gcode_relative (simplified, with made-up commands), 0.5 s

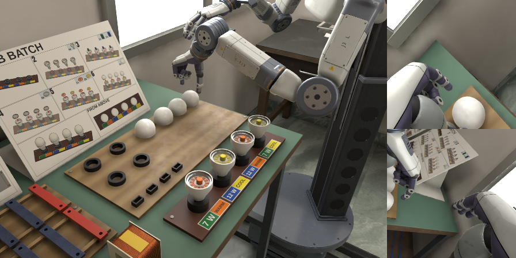R 464 -83 988, 30 16 -94, 83 44 34, 96, tips 15 -12 123, 21 106 124, 4 106 125, -13 107 122, -28 104 102. L 505 95 895, 0 1 -100, -67 74 0, 44, tips 15 -6 124, 15 -87 126, 7 -44 74, -10 -40 66, -21 -39 60. Base. Camera 489 1061 1358, 0 -84 -55, -100 -1 1

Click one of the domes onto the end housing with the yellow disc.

T2 G91 G1 X-0.7 Y0.5 Z-15.7 A-0.4 B0.4 C-0.1 S43.5
